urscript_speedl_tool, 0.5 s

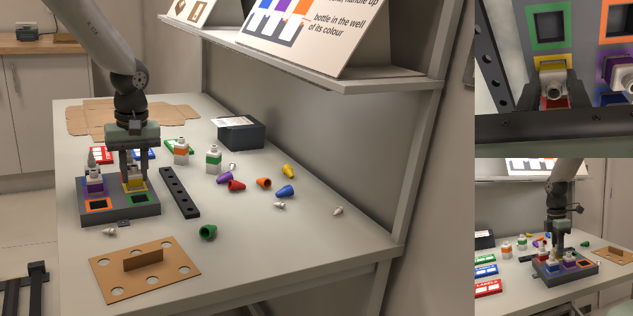R -210 407 835, -1 100 1, -92 0 -38, 31. Base. Camera 465, 2 39 92, 100 -5 0

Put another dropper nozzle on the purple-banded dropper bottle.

speedl(in_tool([0.000, 0.000, -0.005, 0.00, 0.00, 0.00]), a=5)
rq_move(156)
set_base([0.000, 0.000, 0.000])
